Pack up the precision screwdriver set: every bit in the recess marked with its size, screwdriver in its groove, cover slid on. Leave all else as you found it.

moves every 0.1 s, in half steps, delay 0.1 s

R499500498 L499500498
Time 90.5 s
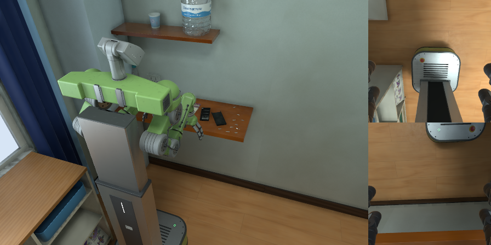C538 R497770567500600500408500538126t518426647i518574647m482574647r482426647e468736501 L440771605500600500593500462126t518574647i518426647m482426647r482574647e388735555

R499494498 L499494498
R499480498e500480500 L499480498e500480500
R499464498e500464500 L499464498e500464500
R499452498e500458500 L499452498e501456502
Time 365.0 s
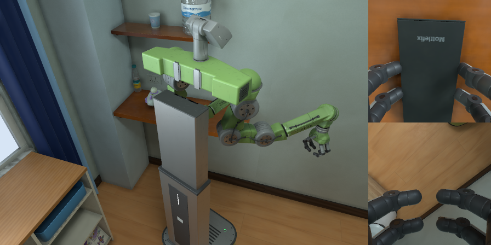C538 R658755501500600500451500587015t518484630i518515630m482515630r482485631e584715496 L572792615499600500406499534064t519539646i518460646m482459646r482539646e508742575

L498500501
hold
L498498501
L499498503
hold
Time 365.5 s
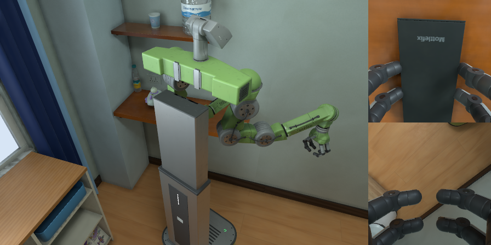C538 R657755501500600500451500587015t518484630i518515630m482515630r482485631e584715496 L573792616499600500406499534064t519539646i518460646m482459646r482539646e508742575

hold
hold
L500498507
L504498517
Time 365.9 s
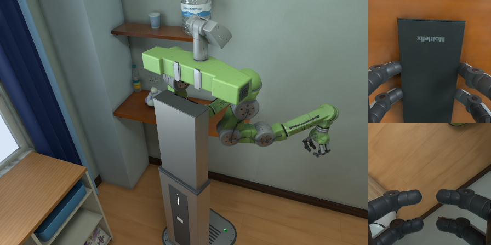C538 R658755501500600500451500587015t518484630i518515630m482515630r482485631e584715496 L573792616499600500406499534064t519539646i518460646m482459646r482539646e508742576

L507498526
L509500532
L513498542
L516498551
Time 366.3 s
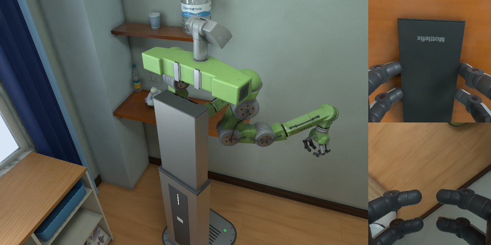C538 R658755501500600500451500587015t518484630i518515630m482515630r482485631e584715496 L575792622499600500406499534064t519539646i518460646m482459646r482539646e512741579

L519498559
L521498562
L520498561
L517498556
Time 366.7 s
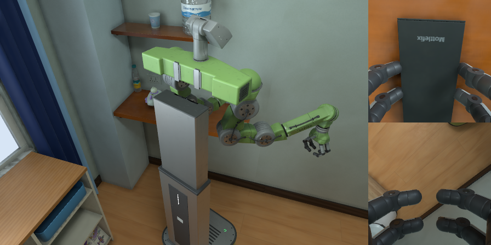C538 R658755501500600500451500587015t518484630i518515630m482515630r482485631e584715496 L580792636499600500406499534064t519539646i518460646m482459646r482539646e519736587

L515498545
L509498537
L507498529
L506498525
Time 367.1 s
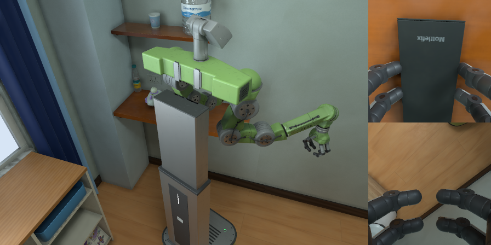C538 R658755501500600500451500587015t518484630i518515630m482515630r482485631e584715496 L584792645499600500406499534064t519539646i518460646m482459646r482539646e525730595

L506498520
L504498517
L503498515
L503498515
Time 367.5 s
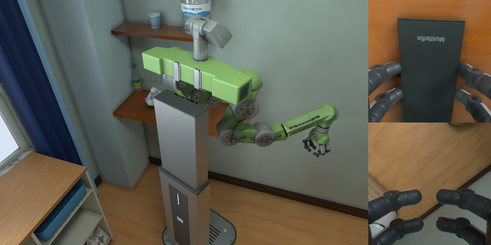C538 R657755501500600500451500587015t518484630i518515630m482515630r482485631e584715496 L585792650499600500406499534064t519539646i518460646m482459646r482539646e527727599

L504498514
L503498512
L500498507
L499498506
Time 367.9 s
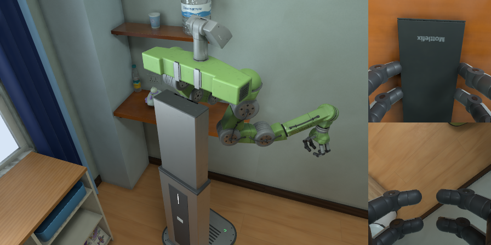C538 R657755501500600500451500587015t518484630i518515630m482515630r482485631e584715496 L587792653499600500406499534064t519539646i518460646m482459646r482539646e529724601

hold
hold
L497498499
hold
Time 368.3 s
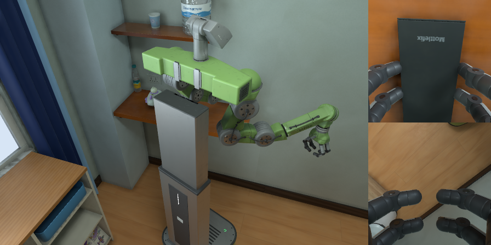C538 R658755501500600500451500587015t518484630i518515630m482515630r482485631e584715496 L587792653499600500406499534064t519539646i518460646m482459646r482539646e530723602

hold
hold
L496498498
L496496498
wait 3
L498498501
L499498503
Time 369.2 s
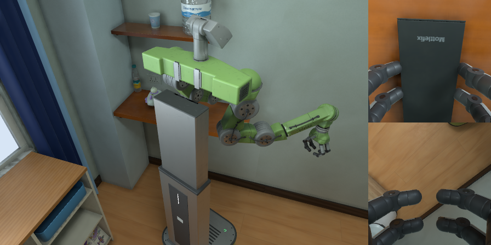C538 R658755501500600500451500587015t518484630i518515630m482515630r482485631e584715496 L587792653499600500406499534064t519539646i518460646m482459646r482539646e529724601

L499496506
L499496506
L499498506
L500498507
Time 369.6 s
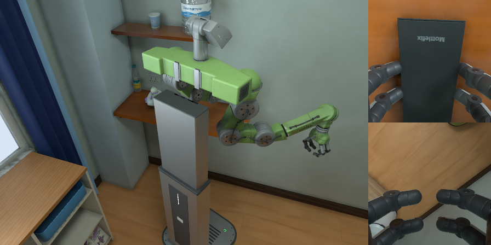C538 R657755501500600500451500587015t518484630i518515630m482515630r482485631e584715496 L587792654499600500406499534064t519539646i518460646m482459646r482539646e530723602

L500498507
L499498506
L499498506
L499498506
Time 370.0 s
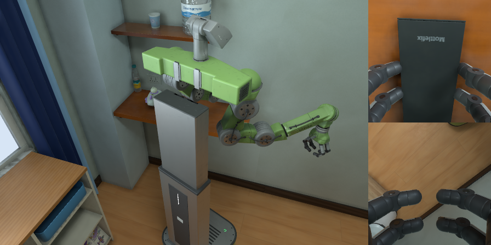C538 R657755501500600500451500587015t518484630i518515630m482515630r482485631e584715496 L588792655499600500406499534064t519539646i518460646m482459646r482539646e531721603

L499496506
L499496506
L499498506
L500496507
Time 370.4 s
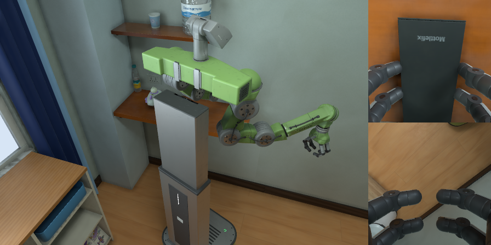C538 R657755501500600500451500587015t518484630i518515630m482515630r482485631e584715496 L588792656499600500406499534064t519540646i518460646m482459646r482539646e531720604

L497498499
hold
hold
hold
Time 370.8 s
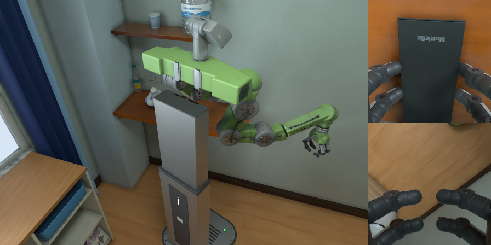C538 R658755501500600500451500587015t518484630i518515630m482515630r482485631e584715496 L588792656499600500406499534064t519540646i518460646m482459646r482539646e531720604

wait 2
Lt500492499i500513499m500513499r500487498
L497498499t501500500i500501500m500500501r500499500
Lt500501500i500499500m500499500r500501500
Lt500501500i500499500m500499500r500501500
Lt500502500i500498500m500498500r500502500
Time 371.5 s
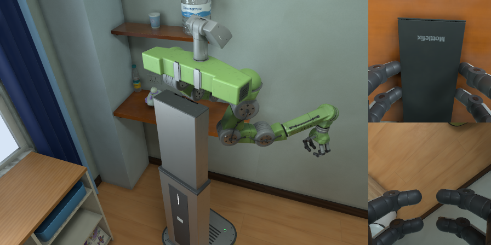C538 R658755501500600500451500587015t518484630i518515630m482515630r482485631e584715496 L588792656499600500406499534068t519542646i518458646m482457647r482541646e531721604

Lt500502500i500498500m500498500r500502500
Lt500505500i500495500m500495500r500506500
Li500496500m500497500
hold
Lr500501500
L497488499
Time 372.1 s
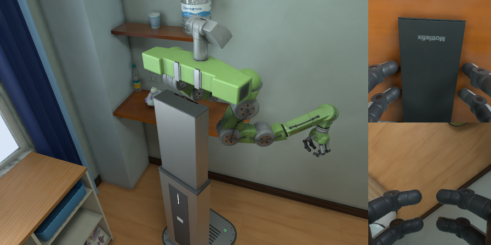C538 R657755501500600500451500587015t518484630i518515630m482515630r482485631e584715496 L588792656499600500406499534077t519547646i518453646m482453647r482547646e531721604

L496472498
L493452485
L486432466
L477428446
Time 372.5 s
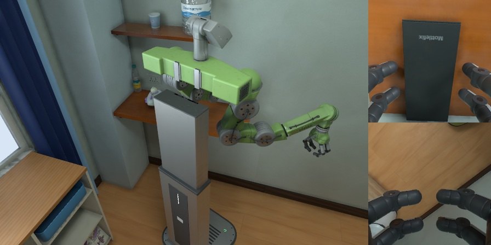C538 R658755501500600500451500587015t518484630i518515630m482515630r482485631e584715496 L588786655500600500406500534078t519547646i518453646m482453647r482547646e530722603

L472440427
L470452420
L470456420
L474464434
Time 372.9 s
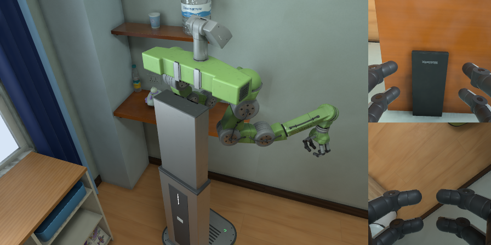C538 R657755501500600500451500587015t518484630i518515630m482515630r482485631e584715496 L582773641501600501406500534078t519547646i518453646m482453647r482547646e523728593

L482476454
L489488476
L495496492
hold
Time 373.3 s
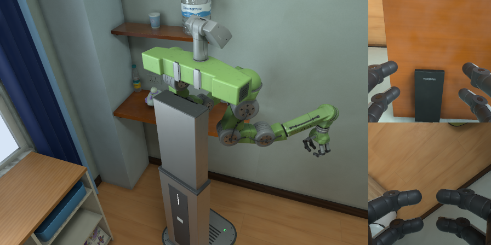C538 R657755501500600500451500587015t518484630i518515630m482515630r482485631e584715496 L578767630500600501406500534078t519547646i518453646m482453647r482547646e519728587

hold
hold
hold
hold
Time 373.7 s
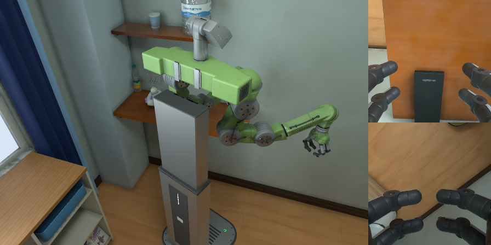C538 R658755501500600500451500587015t518484630i518515630m482515630r482485631e584715496 L579767630499600500406499534078t519547646i518453646m482453647r482547646e519728587

hold
hold
hold
hold
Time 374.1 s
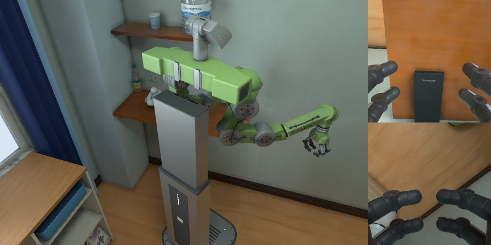C538 R657755501500600500451500587015t518484630i518515630m482515630r482485631e584715496 L578767630499600500406499534078t519547646i518453646m482453647r482547646e519728587

hold
hold
hold
hold
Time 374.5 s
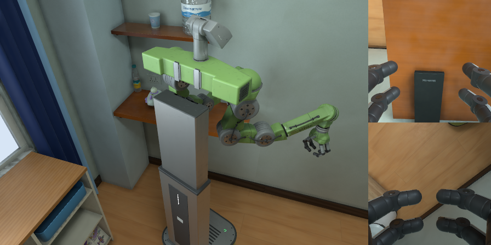C538 R658755501500600500451500587015t518484630i518515630m482515630r482485631e584715496 L579767630499600500406499534078t519547646i518453646m482453647r482547646e519728587

done
